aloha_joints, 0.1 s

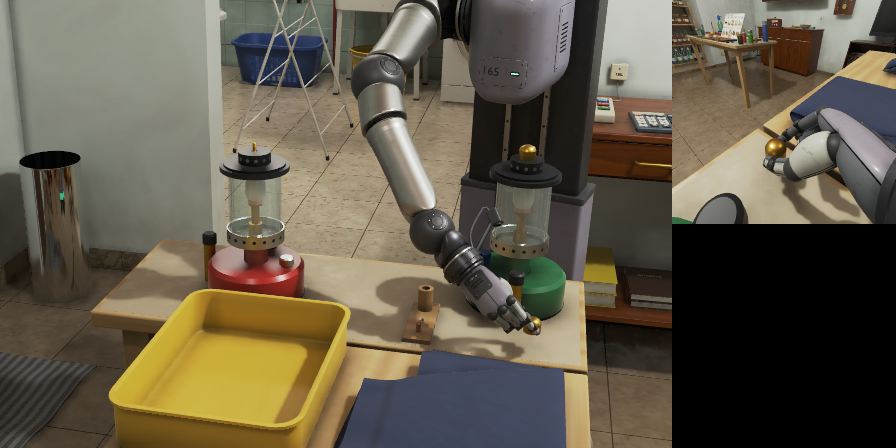R joints 77 2 53 56 21 -19 -53, 507 192 45, -39 62 -69, 84 53 0, 10, tips 13 23 104, 13 56 105, 5 37 53, -9 35 48. Torso joints 825. Base. Camera 1799 522 720, -83 -42 -37, -46 89 2
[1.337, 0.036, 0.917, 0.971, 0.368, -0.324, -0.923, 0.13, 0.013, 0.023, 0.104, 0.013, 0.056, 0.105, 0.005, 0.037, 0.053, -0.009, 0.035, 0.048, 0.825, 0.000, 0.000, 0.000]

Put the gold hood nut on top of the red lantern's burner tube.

[1.489, 0.089, 0.870, 1.059, 0.376, -0.365, -0.833, 0.00, 0.014, 0.035, 0.101, 0.015, 0.043, 0.102, 0.005, 0.038, 0.053, -0.008, 0.035, 0.048, 0.825, 0.000, 0.000, 0.000]
